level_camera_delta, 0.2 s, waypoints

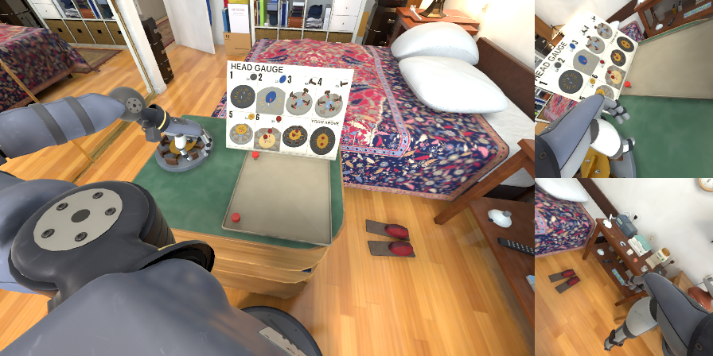R 476 260 163, 0 100 0, 97 0 23, 96, tips 15 -12 123, 21 106 124, 4 106 125, -13 107 122, -28 104 102. L -217 446 466, -1 100 0, -83 0 -55, 33, tips 15 -23 124, 24 -71 126, 6 -71 125, -10 -41 64, -21 -39 60. Base. Camera 554, 0 77 64, 100 0 0

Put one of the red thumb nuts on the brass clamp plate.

R500500500 L534501454499531499499t500500500i500500500m500500500r500500501l500500500 B500500500
